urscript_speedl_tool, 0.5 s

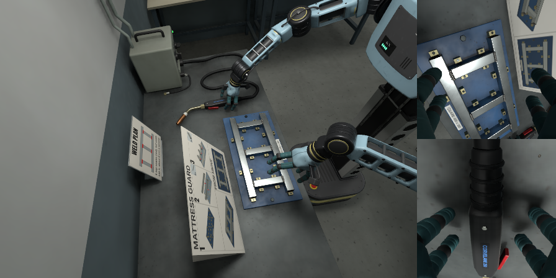R 21 844 782, -31 95 4, 19 10 -98, 81, tips 18 -43 131, 19 54 129, -19 43 131, -19 -43 131. L 200 677 289, -42 91 1, -90 -42 13, 100, tips 19 58 131, 19 -58 131, -19 -58 131, -19 58 131. Base. Camera 1668, -8 84 54, 100 9 0

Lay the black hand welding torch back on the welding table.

speedl(in_tool([-0.011, -0.012, -0.115, 0.00, 0.00, 0.00]), a=5) # right
rq_move(94) # right
set_thumb([0.000, 0.000, 0.000]) # right
set_index([0.000, -0.022, 0.002]) # right
set_middle([0.000, 0.000, 0.000]) # right
set_ring([0.000, 0.000, 0.000]) # right
speedl(in_tool([0.000, 0.000, 0.001, 0.00, 0.00, 0.00]), a=5) # left
rq_move(28) # left
set_thumb([0.000, 0.000, 0.000]) # left
set_index([0.000, 0.000, 0.000]) # left
set_middle([0.000, 0.000, 0.000]) # left
set_ring([0.000, 0.000, 0.000]) # left
set_base([0.000, 0.000, 0.000])
